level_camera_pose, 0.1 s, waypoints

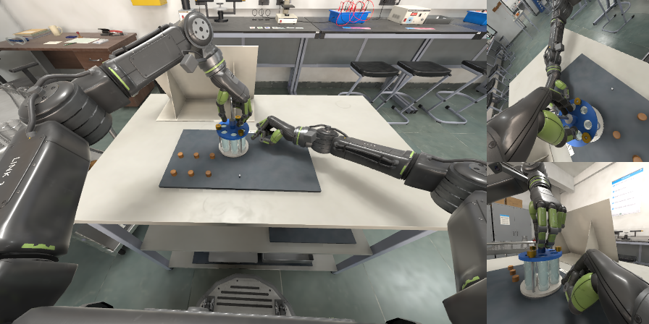R 38 384 460, -82 57 1, -37 -54 76, 0, tips 21 44 80, 18 46 124, 6 43 74, -10 41 66, -22 39 60. L -35 300 440, -14 99 1, -98 -14 13, 30, tips 15 -25 124, 23 -69 125, 7 -69 125, -10 -40 66, -22 -39 59. Base. Head 2 48. Camera 1275, 0 75 67, 100 0 0
R509596365418557501463446576000t500500500i500500500m500500500r500500500l500500500 L491575360486599501402486513030t500500500i500500500m500500500r500500500l500500500 B500500500 E500500

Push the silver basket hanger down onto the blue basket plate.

Rt500501500i500501500r500499501l500500501 Lt500501500i501499500l500500499 E497499
